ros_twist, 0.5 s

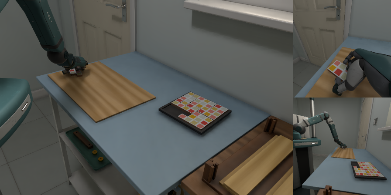R 111 627 15, -42 45 -79, 73 68 0, 34, tips 15 13 110, 16 81 111, 7 44 74. Base. Camera 505 -426 518, -3 86 -52, 100 5 2

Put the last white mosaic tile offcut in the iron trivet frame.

twist: {linear: {x: -0.001, y: -0.001, z: -0.005}, angular: {x: 0.00, y: 0.00, z: 0.00}}
gripper: {position: 0.027}
thumb: {thumb_x: 0.002, thumb_y: 0.010, thumb_z: -0.008}
index: {index_x: 0.002, index_y: -0.010, index_z: -0.006}
middle: {middle_x: 0.000, middle_y: 0.000, middle_z: 0.000}
cmd_vel: {linear: {x: 0.000, y: 0.000}, angular: {z: 0.000}}
